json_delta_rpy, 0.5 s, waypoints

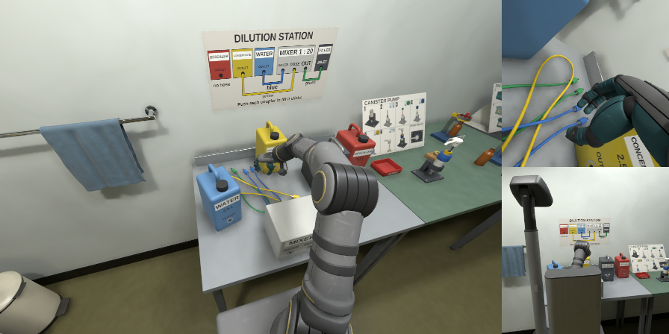R 579 -78 121, 16 -3 -99, 72 68 10, 31, tips 12 18 104, 20 61 105, 5 61 105. Base. Camera 21 135 658, 73 -21 -65, -27 -96 0

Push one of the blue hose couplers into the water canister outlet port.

{"arm": {"position": {"x": 100.8, "y": 46.8, "z": -59.6}, "rotation": {"roll": -17.0, "pitch": -17.2, "yaw": 31.9}, "thumb": {"thumb_x": -0.2, "thumb_y": -0.3, "thumb_z": 0.0}, "index": {"index_x": 0.0, "index_y": 0.2, "index_z": 0.0}, "middle": {"middle_x": 0.0, "middle_y": 0.1, "middle_z": 0.0}}}
